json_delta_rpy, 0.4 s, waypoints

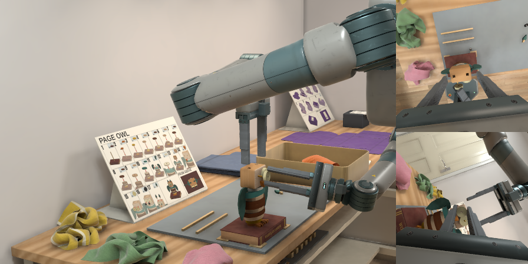R 445 -50 196, 93 33 17, 2 -50 86, 30. L 509 -71 243, 0 0 -100, 3 -100 0, 91. Base. Camera -331 1461 680, 55 -81 -20, -83 -55 -3

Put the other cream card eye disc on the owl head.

{"right": {"position": {"x": 1.0, "y": 2.3, "z": -0.8}, "grip": 0.00}, "left": {"position": {"x": 0.2, "y": 2.6, "z": -0.9}}}
